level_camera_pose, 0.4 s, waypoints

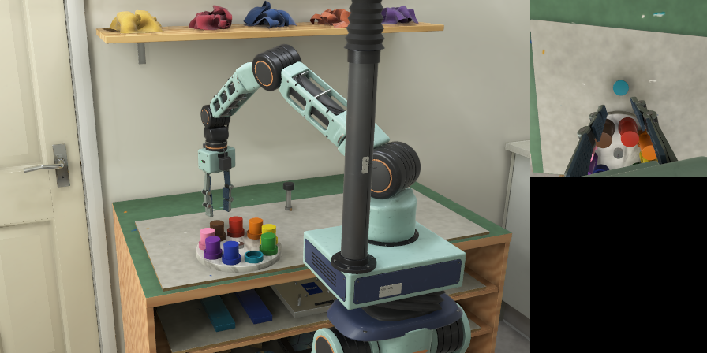R -142 656 1672, 0 100 0, 76 0 65, 54. Base. Camera 1607, 0 32 95, 100 0 0
R464664668500600500576500565054 B500500500

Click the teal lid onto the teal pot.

R463673675501600500576500564054
